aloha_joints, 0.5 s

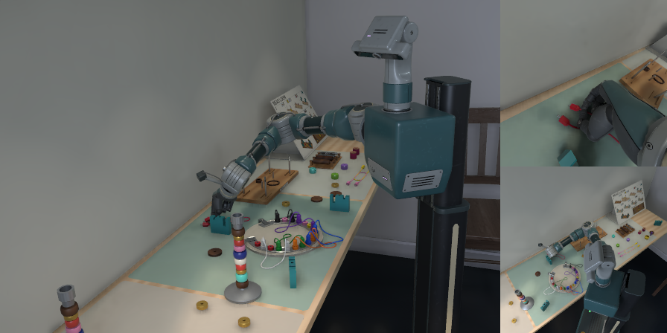R joints 73 58 -92 106 42 -98 152, 536 -325 5, 32 -1 -95, -6 -100 -1, 0, tips 18 39 106, 19 50 108, 7 44 64, -10 42 57, -22 41 52. Torso joints 624. Base. Camera 679 1215 699, -17 -93 -32, -98 20 -6
[1.274, 1.006, -1.608, 1.854, 0.730, -1.717, 2.645, 0.00, 0.018, 0.039, 0.106, 0.019, 0.050, 0.108, 0.007, 0.044, 0.064, -0.010, 0.042, 0.057, -0.022, 0.041, 0.052, 0.624, 0.000, 0.000, 0.000]

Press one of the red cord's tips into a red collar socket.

[1.412, 1.080, -1.570, 1.948, 0.824, -1.747, 2.390, 0.00, 0.019, 0.051, 0.099, 0.022, 0.037, 0.099, 0.007, 0.045, 0.061, -0.011, 0.043, 0.055, -0.022, 0.042, 0.050, 0.624, 0.000, 0.000, 0.000]
